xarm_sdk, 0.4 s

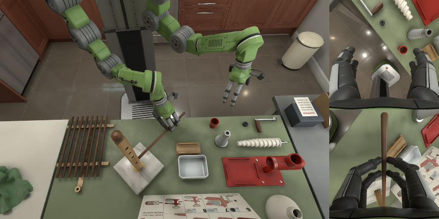R 501 173 133, 30 25 -92, 68 62 39, 7, tips 18 -11 147, 18 12 146, -18 11 147, -18 -12 146. L 401 489 210, 15 13 -98, 71 -71 2, 126, tips 18 74 147, 18 -74 147, -18 -74 147, -18 74 147. Base. Camera 831 125 854, -50 4 -86, 11 99 -2
right.set_servo_cartesian([500.8, 173.1, 133.4, 157.1, 1.0, 131.8])
right.set_gripper_position(48)
right.move_thumb(18.5, -11.0, 146.6)
right.move_index(18.4, 12.1, 146.3)
right.move_middle(-18.4, 11.1, 146.7)
right.move_ring(-18.4, -12.3, 146.0)
left.set_servo_cartesian([401.5, 489.2, 210.0, 179.0, -11.3, 45.2])
left.set_gripper_position(850)
left.move_thumb(18.4, 74.0, 146.6)
left.move_index(18.4, -74.1, 146.5)
left.move_middle(-18.4, -74.1, 146.5)
left.move_ring(-18.4, 74.1, 146.5)
base.move(0.0, 0.0, 0.0)

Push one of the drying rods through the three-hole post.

right.set_servo_cartesian([531.8, 136.2, 134.0, 157.2, 1.0, 132.2])
right.set_gripper_position(0)
right.move_thumb(18.5, -4.0, 143.9)
right.move_index(18.4, 1.9, 142.0)
right.move_middle(-18.4, 1.6, 143.0)
right.move_ring(-18.4, -4.2, 142.8)
left.set_servo_cartesian([401.5, 489.1, 210.0, 179.0, -11.3, 45.2])
